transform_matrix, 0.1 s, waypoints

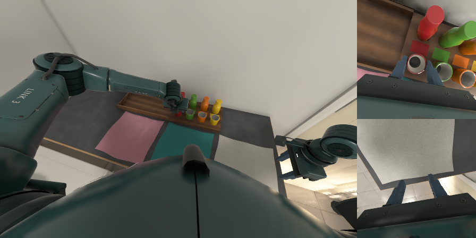R 274 -360 76, 1 -2 -100, 98 -19 2, 56. L 539 54 58, 43 -5 -90, -11 -99 1, 44. Base. Head 6 52. Camera 104 8 529, 62 6 -78, 10 -99 0
right matrix: 0.193 0.981 0.013 0.274 0.981 -0.193 -0.021 -0.360 -0.018 0.017 -1.000 0.076; gripper: 0.056
left matrix: 0.897 -0.106 0.428 0.539 -0.092 -0.994 -0.052 0.054 0.432 0.007 -0.902 0.058; gripper: 0.044
base: 0.000 0.000 0.000
head: 0.101 0.901

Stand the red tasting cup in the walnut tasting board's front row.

right matrix: 0.196 0.981 0.015 0.274 0.981 -0.195 -0.018 -0.359 -0.015 0.018 -1.000 0.076
left matrix: 0.898 -0.106 0.428 0.539 -0.092 -0.994 -0.052 0.054 0.431 0.007 -0.902 0.058; gripper: 0.053
head: 0.097 0.900
